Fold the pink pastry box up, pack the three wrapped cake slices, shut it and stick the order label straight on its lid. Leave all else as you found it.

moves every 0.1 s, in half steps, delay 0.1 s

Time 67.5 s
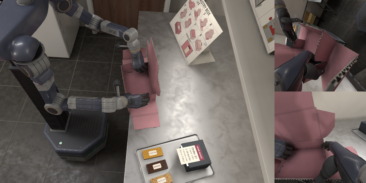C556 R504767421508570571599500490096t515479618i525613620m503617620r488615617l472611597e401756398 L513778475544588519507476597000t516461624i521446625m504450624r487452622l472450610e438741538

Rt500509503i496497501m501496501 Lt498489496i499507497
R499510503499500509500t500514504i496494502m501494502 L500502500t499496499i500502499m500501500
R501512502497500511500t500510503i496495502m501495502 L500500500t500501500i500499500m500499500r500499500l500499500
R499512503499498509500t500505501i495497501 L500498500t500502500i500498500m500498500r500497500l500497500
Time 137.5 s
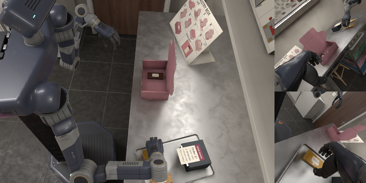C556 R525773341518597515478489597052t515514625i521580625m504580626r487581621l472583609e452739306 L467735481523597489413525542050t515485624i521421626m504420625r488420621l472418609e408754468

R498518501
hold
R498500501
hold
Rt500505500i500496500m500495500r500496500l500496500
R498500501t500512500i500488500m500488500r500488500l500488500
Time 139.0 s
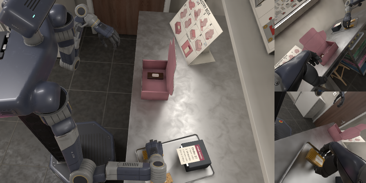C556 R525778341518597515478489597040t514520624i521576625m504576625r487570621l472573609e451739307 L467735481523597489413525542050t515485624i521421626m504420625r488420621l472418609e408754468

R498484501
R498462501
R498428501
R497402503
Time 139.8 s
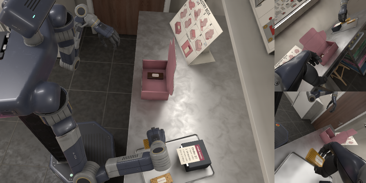C556 R526752348519597514479490597040t515520624i521575625m504575625r487570621l472572609e456734303 L467734481523597489413525542050t515485624i521421626m504420625r488420621l472418609e408754468

R507496613500508500500e527510531
R505500614500508500500e529508533
R504500612500508500500e534504535
R506498611499508498500e537500536
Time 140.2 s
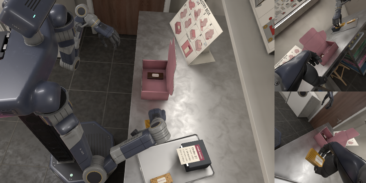C556 R528751373518598512486491599040t515520624i521575625m504575625r487570621l472572609e463734309 L467735481523597489413525542050t515485624i521421626m504420625r488420621l472418609e408754468

R507500613499508498500e542496539
R506500611499508498500e543494543
R506500611499510498500e545490549
R506498611499510498500e546486552
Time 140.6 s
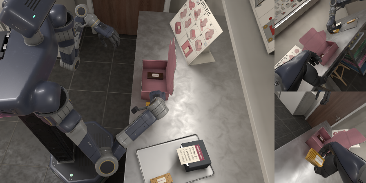C556 R530751398519598509492492599040t515520624i521575625m504575625r487570621l472572609e473733318 L467735481523597489413525542050t515485624i521421626m504420625r488420621l472418609e408754468

R506500611501508497500e548484558
R506500611501508497500e547480562
R508500611500508500500
R508500611499508498500
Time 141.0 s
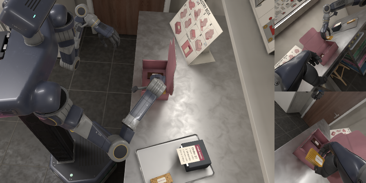C556 R531751423520598508498493600040t515520624i521575625m504575625r487570621l472572609e484729331 L467735481523597489413525542050t515485624i521421626m504420625r488420621l472418609e408754468

R507510607499508498500
R507526599499508498500
R506560563501506497500
R504586524e483522518
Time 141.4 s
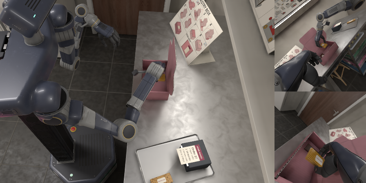C556 R533755446521598506504494600040t515520624i521575625m504575625r487570621l472572609e491724348 L467735482523597489413525542050t515485624i521421626m504420625r488420621l472418609e408754468

R501582502
R500562494
R500550494
R499544498
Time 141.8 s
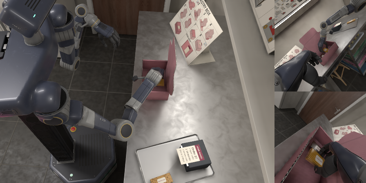C556 R533773447521598506504493600040t515520624i521575625m504575625r487570621l472572609e486730351 L467735481523597489413525542050t515485624i521421626m504420625r488420621l472418609e408754468

R499528509
R499512517
R500502521
R499500521
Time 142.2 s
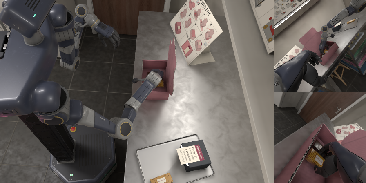C556 R534777450521598506504493600040t515520624i521575625m504575625r487570621l472572609e486731353 L467735482523597489413525542050t515485624i521421626m504420625r488420621l472418609e408754468

R498500520
R499502515
hold
hold
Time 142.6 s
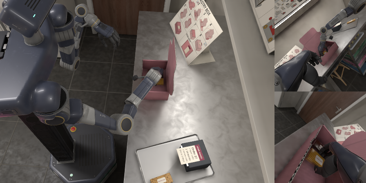C556 R534777454521598506504493600040t515520624i521575625m504575625r487570621l472572609e486729357 L467735482523597489413526542050t515485624i521421626m504420625r488420621l472418609e408754468

hold
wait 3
L499498496
hold
hold
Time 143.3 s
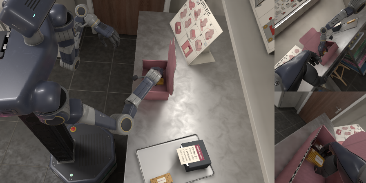C556 R534777454521597506504493600040t515520624i521575625m504575625r487570621l472572609e486729357 L467735481523597489413525542050t515485624i521421626m504420625r488420621l472418609e408754468

hold
Rt500506500i500496500m500498500
Rt500501500i500499500m500499500
Rt500499500i500502500m500502500r500502500l500502500
Rt500498500i500503500m500503500r500503500l500503500
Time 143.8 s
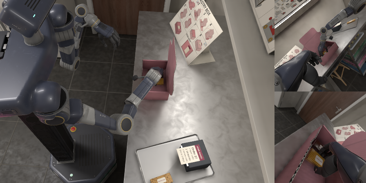C556 R534777454521597506504493600042t515518624i521576625m504575625r487570621l472572609e486729357 L467735481523597489413526542050t515485624i521421626m504420625r488420621l472418609e408754468

Rt500498500i500503500m500504500r500504500l500504500
hold
hold
hold
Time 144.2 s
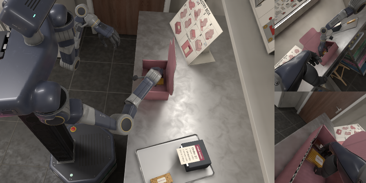C556 R534778454521598506504493600047t515517624i521579625m504579625r487574621l472576609e486729357 L467735481523597489413526542050t515485624i521421626m504420625r488420621l472418609e408754468

Rm500501500
hold
R499486498
R499466498
R499438498t500499500m500499500r500505500l500505500
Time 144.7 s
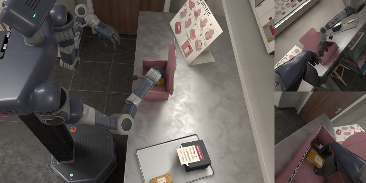C556 R534774454521598506504493600048t515516624i521579625m504580625r487574621l472577609e487728357 L467735481523597489413525542050t515485624i521421626m504420625r488420621l472418609e408754468

R497410499e525468494
R499400484e529464484
R499408456498498501500
R498436427498494501500
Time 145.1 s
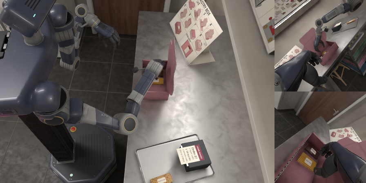C556 R534755450522597506504493600048t514515624i521579625m504579625r487579621l472581609e492722353 L467735482523597489413526542050t515485624i521421626m504420625r488420621l472418609e408754468

R500472401498492501500
R499494387498492501500
R499500385498492501500e473522423
R499502385498492501500e470518426
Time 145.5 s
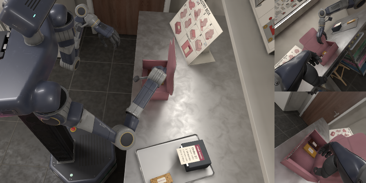C556 R534751430522597506499494600048t514515624i521579625m504579625r487579621l472581609e489726341 L467735481523597489413526542050t515485624i521421626m504420625r488420621l472418609e408754468

R499504385498490501500e465518431
R499504385498490501500e461516439
R499502385498492501500e461512443
R499502387498492501500e462508447
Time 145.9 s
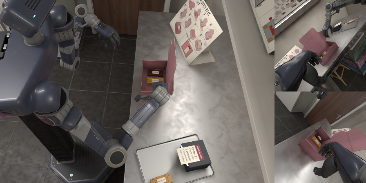C556 R534751405522597506492495600048t514515624i521579625m504579625r487579621l472581609e481730325 L467734481523597489413526542050t515485624i521421626m504420625r488420621l472418609e408754468

R499504387498492501500e466504452
R499504385496490501500
R499502385498490501500 L498500501
R501502386498492501500
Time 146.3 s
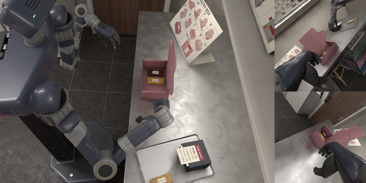C556 R534752380521598506486497599048t514515624i521579625m504579625r487579621l472581609e473731314 L467735481523597489413525542050t515485624i521421626m504420625r488420621l472418609e408754468

R499502387498492501500
R499502387498492501500e478484463
R499502387498492501500e481480462
R499502387496492501500e487478466
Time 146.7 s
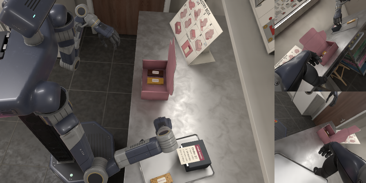C556 R534752352521598507479497598048t514515624i521579625m504579625r487579621l472581609e465729304 L467735481523597489413525542050t515485624i521421626m504420625r488420621l472418609e408754468

R500502389496492501500e490478470
R500500389497492499500e493474471
R500500389497492499500e495470472
R497500387498492501500e502464472
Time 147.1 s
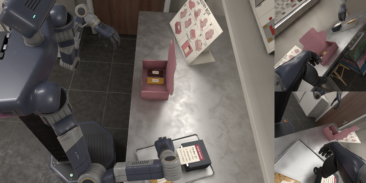C556 R534753330521598507473499596048t514515624i521579625m504579625r487579621l472581609e463725299 L467735481523597489413525542050t515485624i521421626m504420625r488420621l472418609e408754468

R498502389498492501500e507460475
R498500415497494499500
R499498463
R498498494
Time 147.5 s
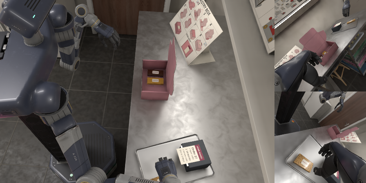C556 R534753309520598507468499595048t514515624i521579625m504579625r487579621l472581609e463717293 L467735481523597489413525542050t515485624i521421626m504420625r488420621l472418609e408754468

R499498504498500501500
hold
hold
hold
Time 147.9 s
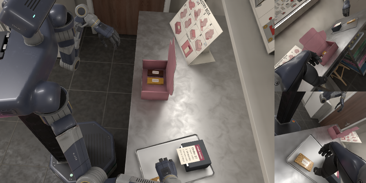C556 R534753309520598507468500595048t514515624i521579625m504579625r487579621l472581609e464717293 L467735481523597489413525542050t515485624i521421626m504420625r488420621l472418609e408754468

hold
L497500503
hold
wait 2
R496530501t501498500i500502500m500502500r500502500l500502500
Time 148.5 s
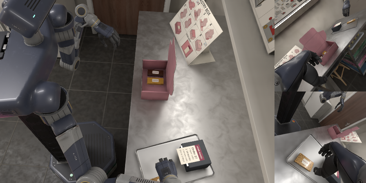C556 R534753309520598507468500595048t514515624i521579625m504579625r487579621l472581609e464717293 L467735481523597489413525542050t515485624i521421626m504420625r488420621l472418609e408754468

R497562503500498500500
R497572503
R497564503t500499500
R498552501
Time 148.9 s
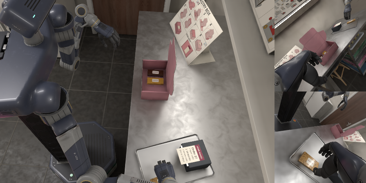C556 R534766310520598507468500595052t515514624i521581625m504581625r487581621l472583609e463721296 L467735481523597489413525542050t515485624i521421626m504420625r488420621l472418609e408754468

R498540501
R498534501
R496532501
R498518501
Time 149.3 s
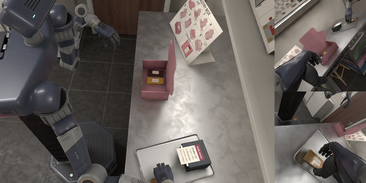C556 R534776310520598507468500595052t515513624i521581625m504581625r487581621l472583609e463725298 L467735481523597489413525542050t515485624i521421626m504420625r488420621l472418609e408754468

R498504501
hold
hold
R498502501t500504500i500496500m500496500r500496500l500497500
R498504501t500512500i500488500m500488500r500488500l500489500
